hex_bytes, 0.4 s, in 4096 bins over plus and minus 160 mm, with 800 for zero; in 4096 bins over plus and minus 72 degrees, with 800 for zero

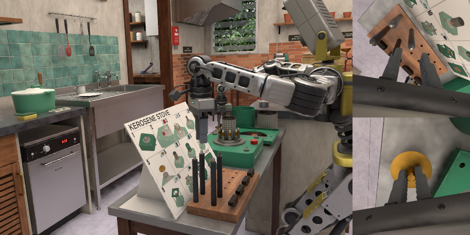R 243 395 1686, 0 100 0, 100 0 5, 15. L 66 240 870, 0 100 -1, -21 1 98, 32. Base. Camera 1207, -1 20 98, 100 4 0

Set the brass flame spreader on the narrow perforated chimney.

40678C56A800800800FF9800800800800800800B58800800800
